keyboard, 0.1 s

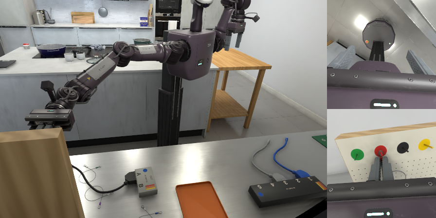R -303 324 385, 6 9 -99, -100 0 -6, 4. L 374 210 1081, 0 100 0, -69 0 -73, 110. Base. Camera 655, 2 49 87, 100 -4 0

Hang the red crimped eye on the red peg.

R> z22
